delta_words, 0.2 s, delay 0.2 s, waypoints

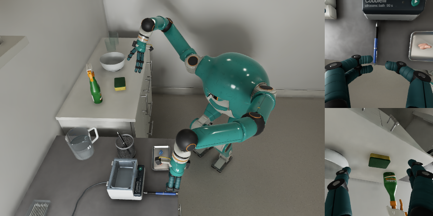R -172 642 1066, -41 89 -21, 46 0 -89, 126, tips 0 -75 146, 12 74 147, -12 74 147. L 28 763 394, -21 97 -12, 2 12 99, 24, tips 0 21 129, 12 -20 130, -12 -20 130. Camera 1570, 0 68 73, 100 0 0

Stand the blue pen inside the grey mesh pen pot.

R away 1 tipright 1 L right 6 down 40 near 18 tipaway 2 tipright 5t500501500i500500500m500500500
